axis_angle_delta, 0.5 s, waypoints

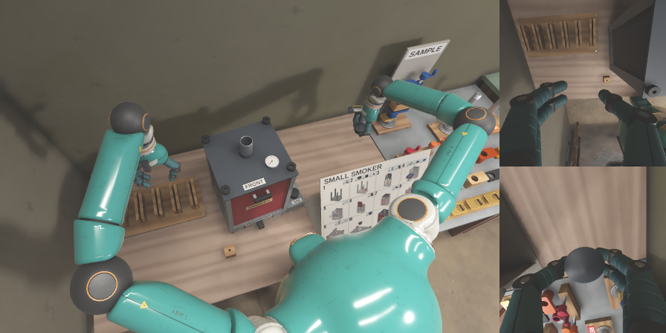R 422 -555 155, 0 0 -100, 85 -53 0, 33, tips 0 -25 144, 12 25 146, -12 26 146. L 518 225 421, -1 2 -100, -44 -90 -1, 46, tips 0 32 146, 12 -31 147, -12 -31 147. Base. Camera 82 246 1109, 41 -30 -86, -58 -82 1

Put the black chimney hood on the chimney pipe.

right position: 1.6 9.7 7.5; rotation: 0.04 -0.01 -1.00 12.9; gripper: 1.8; thumb: 0.0 1.8 -0.6; index: 0.0 -1.8 -0.5; middle: 0.0 -1.9 -0.6
left position: 0.0 0.0 0.0; gripper: 4.6; thumb: 0.0 0.0 0.0; index: 0.0 0.1 0.0; middle: 0.0 0.1 0.0
base: 0.0 0.0 0.0
